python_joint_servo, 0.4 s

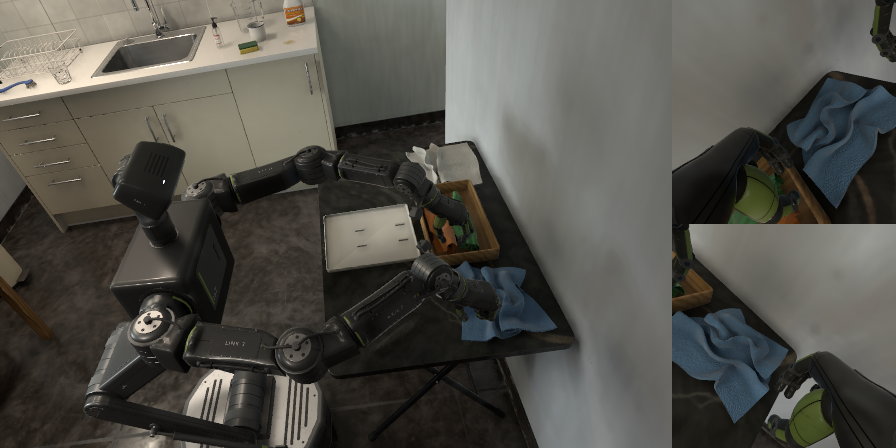R joints 90 17 -75 48 68 -65 20, 711 -125 122, 0 0 -100, 98 20 0, 28, tips 15 25 124, 24 68 125, 6 68 125, -10 40 66, -21 39 59. L joints 95 18 -88 52 74 -62 28, 704 122 122, 0 1 -100, -99 16 0, 27, tips 15 -26 124, 24 -68 125, 6 -68 125, -10 -40 66, -22 -40 60. Torso joints 252. Base. Camera 529 -786 1029, -10 74 -66, 99 0 -15
right.servo_j([1.566, 0.289, -1.316, 0.838, 1.182, -1.140, 0.356])
right.gripper.move(0.028)
right.move_thumb(0.015, 0.025, 0.124)
right.move_index(0.024, 0.068, 0.125)
right.move_middle(0.006, 0.068, 0.125)
right.move_ring(-0.010, 0.040, 0.066)
right.move_little(-0.021, 0.039, 0.059)
left.servo_j([1.651, 0.317, -1.532, 0.909, 1.295, -1.083, 0.491])
left.gripper.move(0.027)
left.move_thumb(0.015, -0.026, 0.124)
left.move_index(0.024, -0.068, 0.125)
left.move_middle(0.006, -0.068, 0.125)
left.move_ring(-0.010, -0.040, 0.066)
left.move_little(-0.022, -0.040, 0.060)
torso.move(0.252)
base.move(0.000, 0.000, 0.000)

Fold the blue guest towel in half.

right.servo_j([1.524, 0.242, -1.319, 0.798, 1.163, -1.094, 0.347])
right.move_thumb(0.015, 0.025, 0.125)
right.move_index(0.024, 0.068, 0.126)
right.move_little(-0.022, 0.040, 0.058)
left.servo_j([1.608, 0.304, -1.547, 0.944, 1.247, -1.052, 0.558])
left.move_ring(-0.010, -0.040, 0.065)
